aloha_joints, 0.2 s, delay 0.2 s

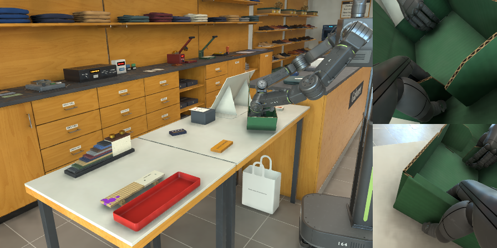R joints 49 21 -76 51 96 -60 -75, 495 -98 817, -11 -11 -99, -6 99 -10, 6, tips 15 29 104, 18 47 105, 4 49 104, -10 50 102, -23 49 92. L joints 34 28 -52 64 82 -51 -65, 513 131 818, 1 -3 -100, -29 96 -3, 5, tips 12 -28 103, 17 -45 106, 4 -45 103, -10 -45 101, -22 -43 92. Torso joints 861. Base. Camera 299 1810 1372, 34 -89 -31, -94 -35 -3
[0.588, 0.484, -0.904, 1.111, 1.424, -0.886, -1.142, 0.06, 0.012, -0.028, 0.103, 0.017, -0.045, 0.106, 0.004, -0.045, 0.103, -0.010, -0.045, 0.101, -0.022, -0.043, 0.092, 0.859, 0.364, -1.325, 0.898, 1.670, -1.039, -1.313, 0.08, 0.015, 0.029, 0.104, 0.018, 0.047, 0.105, 0.004, 0.049, 0.104, -0.010, 0.050, 0.102, -0.023, 0.049, 0.092, 0.861, 0.000, 0.000, 0.000]

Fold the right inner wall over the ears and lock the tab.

[0.587, 0.528, -0.901, 1.178, 1.422, -0.912, -1.114, 0.52, 0.013, -0.011, 0.105, 0.017, -0.067, 0.106, 0.004, -0.066, 0.106, -0.010, -0.067, 0.103, -0.023, -0.070, 0.091, 0.853, 0.338, -1.322, 0.834, 1.684, -1.053, -1.344, 0.01, 0.013, 0.037, 0.102, 0.018, 0.043, 0.103, 0.004, 0.048, 0.104, -0.011, 0.049, 0.101, -0.023, 0.048, 0.091, 0.860, 0.000, 0.000, 0.000]
